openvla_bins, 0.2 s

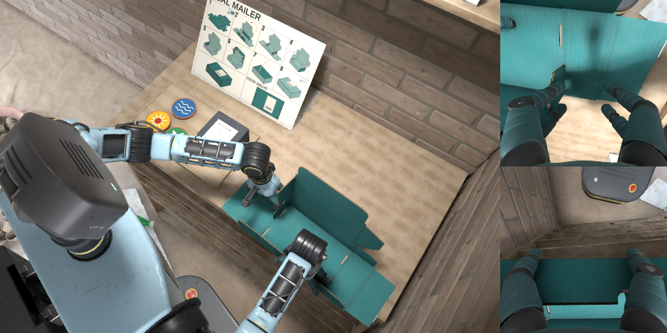R 138 286 1178, 2 46 89, -76 -57 31, 112, tips 19 -66 131, 19 66 131, -19 66 131, -19 -67 130. L 53 84 1236, 18 46 87, -81 -43 39, 53, tips 19 36 131, 19 -33 131, -19 -33 131, -19 35 131. Base. Camera 1989, -1 -47 -88

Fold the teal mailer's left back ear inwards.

128 128 128 128 128 128 255 128 128 128 128 128 128 128 128 128 128 128 128 144 134 126 124 119 141 129 128 128 128 128 127 128 128 127 128 128 128 128 128 128 128
